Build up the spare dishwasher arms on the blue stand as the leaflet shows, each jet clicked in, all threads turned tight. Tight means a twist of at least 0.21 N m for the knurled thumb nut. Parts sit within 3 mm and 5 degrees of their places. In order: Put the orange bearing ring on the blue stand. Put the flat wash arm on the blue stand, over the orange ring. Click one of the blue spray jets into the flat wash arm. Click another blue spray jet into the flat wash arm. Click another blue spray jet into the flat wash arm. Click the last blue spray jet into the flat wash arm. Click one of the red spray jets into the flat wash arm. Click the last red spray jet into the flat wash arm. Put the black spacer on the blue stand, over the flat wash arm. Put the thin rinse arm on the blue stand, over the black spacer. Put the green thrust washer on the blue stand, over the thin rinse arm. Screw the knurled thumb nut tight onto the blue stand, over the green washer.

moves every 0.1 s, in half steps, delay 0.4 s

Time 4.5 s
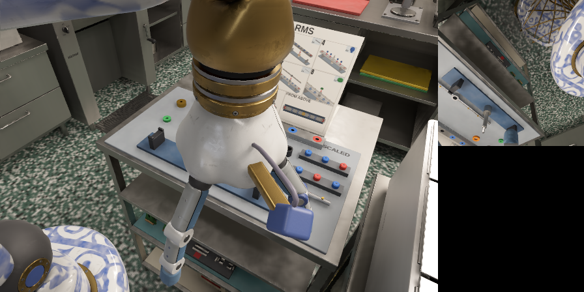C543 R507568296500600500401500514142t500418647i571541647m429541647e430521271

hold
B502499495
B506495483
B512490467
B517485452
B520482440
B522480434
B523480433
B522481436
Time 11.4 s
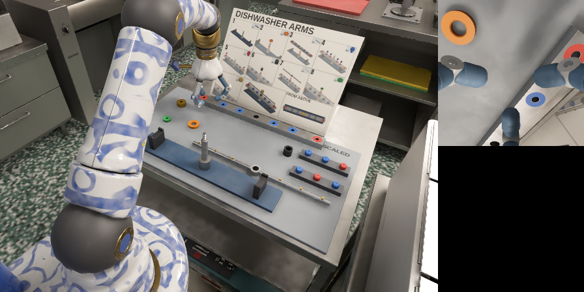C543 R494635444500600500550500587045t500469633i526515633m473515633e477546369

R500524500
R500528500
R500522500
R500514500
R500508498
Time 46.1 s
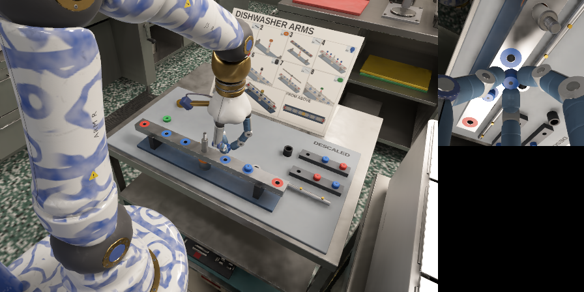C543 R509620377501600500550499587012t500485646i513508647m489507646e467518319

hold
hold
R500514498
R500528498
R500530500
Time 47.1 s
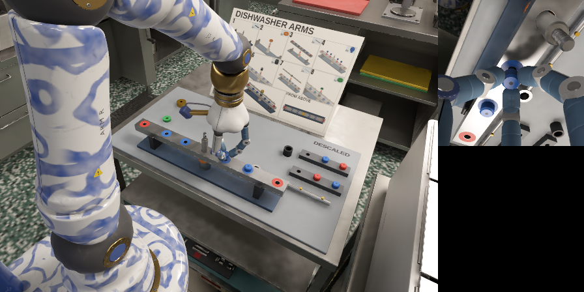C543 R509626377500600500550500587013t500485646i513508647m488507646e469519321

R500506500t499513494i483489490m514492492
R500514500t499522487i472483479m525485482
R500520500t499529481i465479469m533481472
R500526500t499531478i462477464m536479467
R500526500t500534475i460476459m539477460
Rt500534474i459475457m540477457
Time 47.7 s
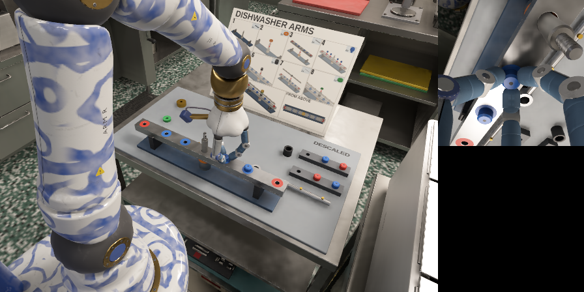C543 R509628377500600500550500587012t500485646i513508647m489507646e469519322

R500516500
R500504500
R500498500
R500492500
Rt500532476i461476460m538478461
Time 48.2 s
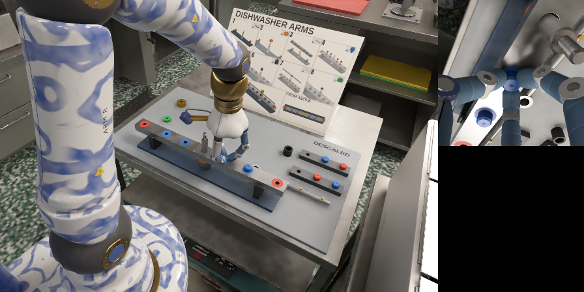C543 R509629377500600501550499587010t500487645i511508645m489506645e470519323

R500494500t500533476
Rt500530480i463477465m535479466
Rt500533476i461475459m538477460
Rt500534474i459475456m540477457
hold
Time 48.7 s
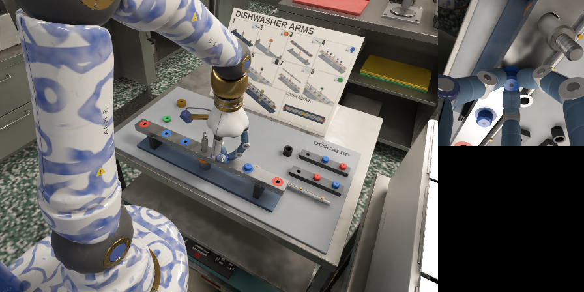C543 R509628377500600500550500587010t500487645i511508645m489507645e469519322

Rt500527482i466479470m533481471
R500504500t500510495i487492492m513492492
R500508500t500499500i500500501m500500501
Rt500499500i501500500m499500500
R502500500t500499500i501501500m499501500
R504484500t500499499i501501499m499501499
R512466501t500495500i505503500m495503500
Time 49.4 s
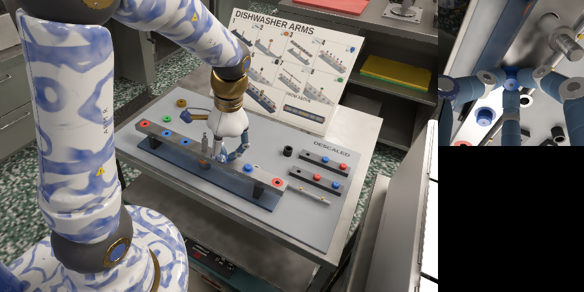C543 R509629377500600500550500587012t500486645i512508646m489507646e469519322

R539470507t500494500i506503500m494504500
R570484516t500495501i505502501m494503501
R590500522
R596508522t500499501
R598512519i501500500
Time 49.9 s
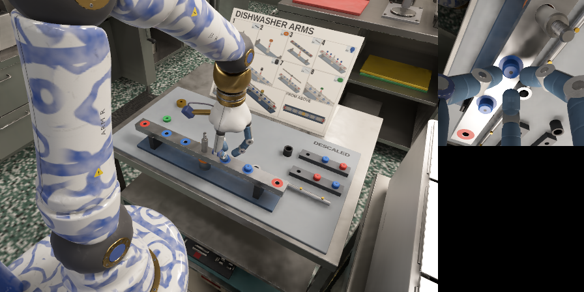C543 R511624378500600500550500587020t500481645i515510646m485509646e469519321

R598514519
R598518521
R598520521
R598522521e569548532
R596524522
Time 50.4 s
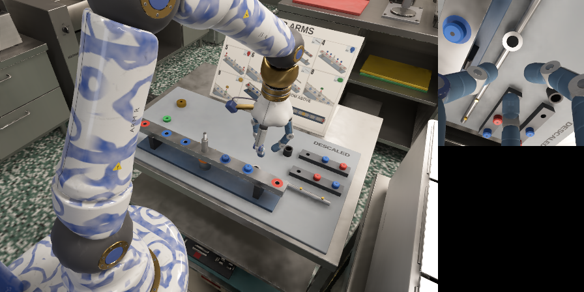C543 R536625383499600500550500587029t500477647i519512646m481511646e481524332

R596528522
R592530522
R578534517500500498500
R557536513
R531536507
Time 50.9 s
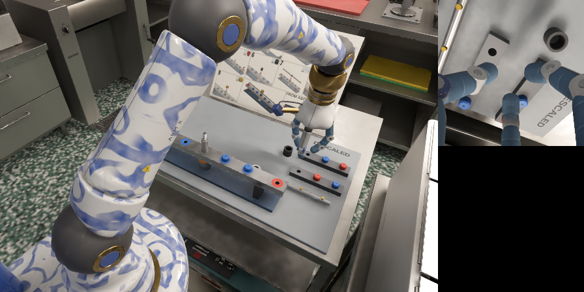C543 R562631389499600500550500587029t500477647i520512646m481511646e500537342

R510534503
R502520500
R500506500
hold
hold
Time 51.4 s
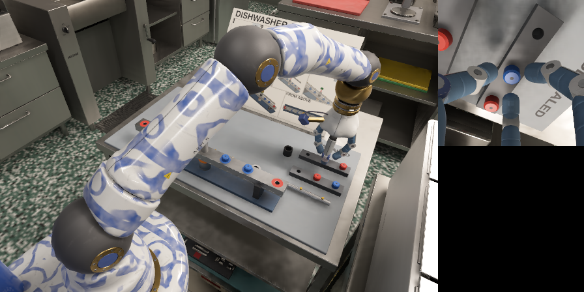C543 R578640392499600500550501587029t500477647i520512646m481511646e513552348

hold
Rt500503500i498499500m502499500
Rt500505500i496497500m504498500
Rt500505500
Rt500505500i496497500m504498500
Rt500505500i496498500m504498500
Rt500505500i496498500m504498500
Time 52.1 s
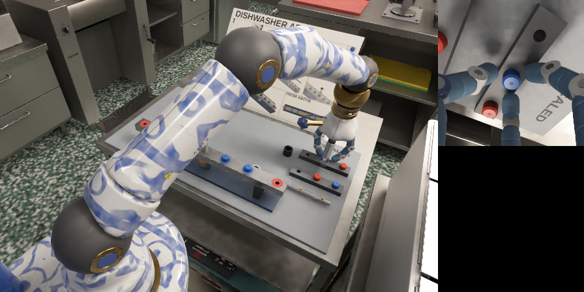C543 R578642392500600500550500587027t500479647i519511646m481511646e514552349

Rt500505500i496498500m504497500
Rt500501499i499499499m501499499
Rt500504498i495497497m505497497
Rt500508496i490494495m509495495
R500498500t500510495i488493494m511494494
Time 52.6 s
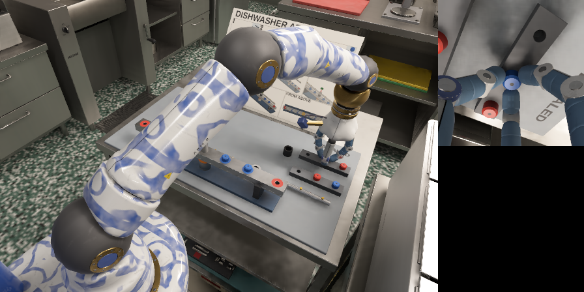C543 R578642392500600500550500587015t500485647i514508647m486508647e514552349

R500486500
R498472500
R486454499t500508496
R468440501
R442436499
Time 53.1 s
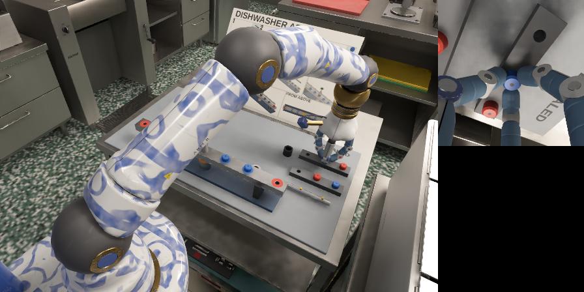C543 R578642392500600500550500587013t500487646i513508646m487507646e514552349

R420440499
R408450500
R402460501
R398466499
R396470499
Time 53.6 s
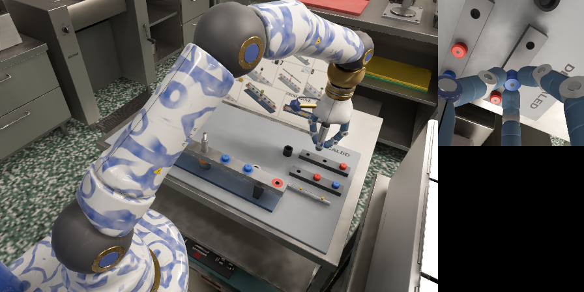C543 R569628392501600500550500587013t500487646i513508646m487507646e507544346

R394476499
R394482501500500502500
R394484501
R394486499
R394490501
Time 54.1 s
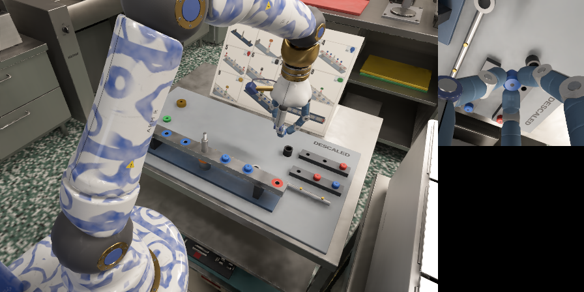C543 R541618392501600500550499587013t500487646i513508646m487507646e488529338

R394492501
R394496501
R394502499
R396512501
R404520500
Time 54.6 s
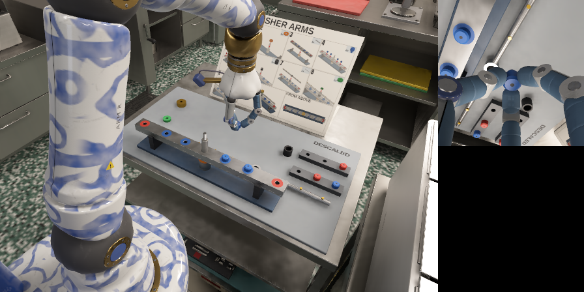C543 R512614392501600500550499587013t500487646i513508646m487507646e473521328

R436528500
R470532501
R490524501
R496512500
hold
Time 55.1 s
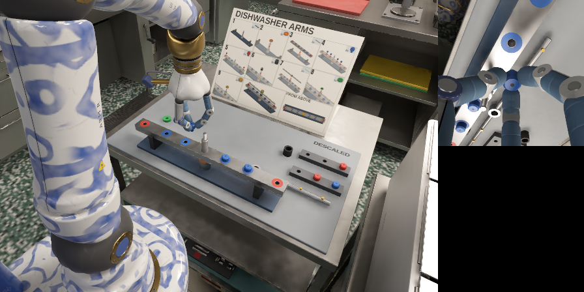C543 R485617392501600500550500587013t500487646i513508646m487507646e464519322

hold
hold
R500516500
R498530500
R498532500
R500524500
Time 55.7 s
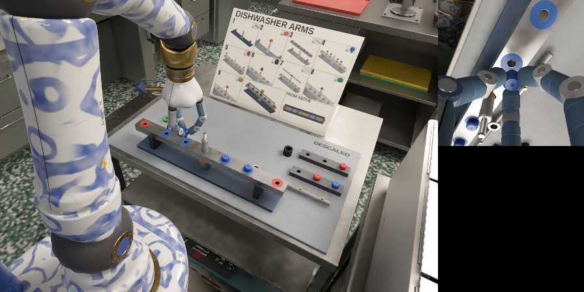C543 R483621392500600500550500587013t500487646i513508646m487507646e464519323

R500514500
hold
hold
Rt500506497i491494495m509496496
Rt500508497i490493494m511495495
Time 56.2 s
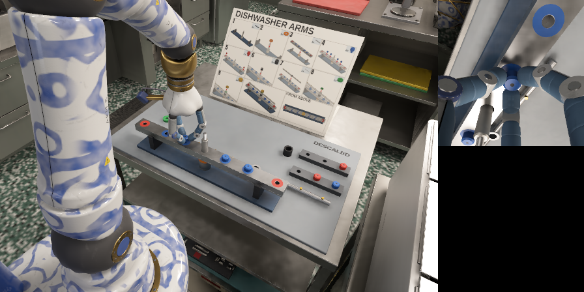C543 R483627392500600500550500587013t500487646i513508646m487507646e465520326

Rt500516491i479487486m521489487
Rt500525484i469481474m531483475
R500506500t500527482i468481472m532482473
R500514500
R500520500t500527482i466481471m533482472
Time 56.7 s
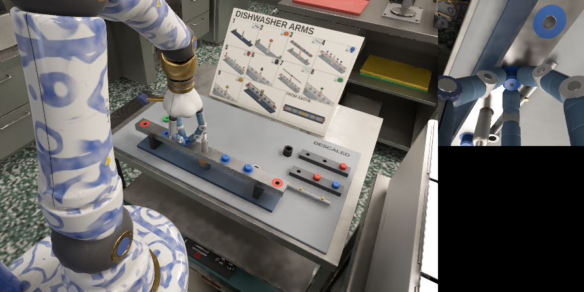C543 R483628392500600500550500587012t500486647i513507646m488507646e465520326

R500528500t500530479i463479466m536480467
R500530500t500533475i461478461m539477461
R502528502t500534474i460477458m540476458
R502516502
R502504502
